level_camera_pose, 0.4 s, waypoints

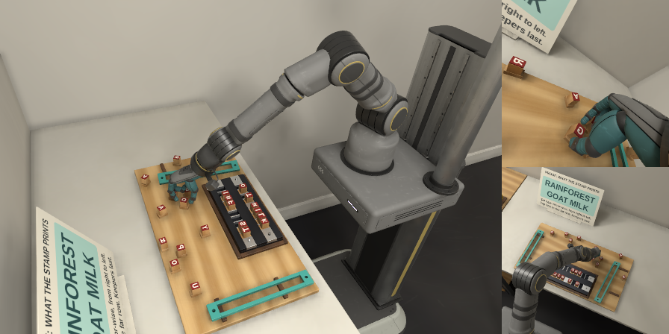R -143 711 727, 0 100 0, -98 0 18, 15, tips 13 20 104, 13 59 105, 5 36 62. Base. Camera 754, 3 63 77, 100 -5 0
R464678432500600500402500518015t500500500i500500500m500500500 B500500500

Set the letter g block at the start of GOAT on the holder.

R464678432500600500402500519007t500506500i500493500
